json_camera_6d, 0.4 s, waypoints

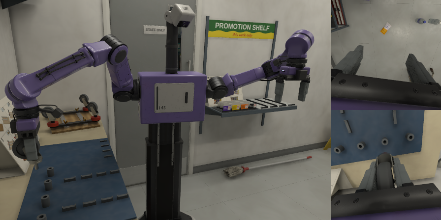R -423 139 734, -2 96 26, 37 25 -89, 35. L 489 -46 901, -2 96 27, 98 -4 19, 94. Base. Camera 550, 2 -96 -27
{"right": {"position": [-0.423, 0.139, 0.734], "rotation": [0.927, -0.083, 0.366, 0.375, 0.252, -0.892], "gripper": 0.035}, "left": {"position": [0.489, -0.046, 0.901], "rotation": [-0.194, -0.273, 0.942, 0.981, -0.037, 0.191], "gripper": 0.094}, "base": [0.000, 0.000, 0.000]}

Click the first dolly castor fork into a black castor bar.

{"right": {"position": [-0.490, 0.104, 0.861], "rotation": [0.924, -0.091, 0.372, 0.383, 0.259, -0.887], "gripper": 0.000}, "left": {"position": [0.489, -0.047, 0.901], "rotation": [-0.194, -0.271, 0.943, 0.981, -0.037, 0.191], "gripper": 0.094}, "base": [-0.001, 0.000, 0.001]}
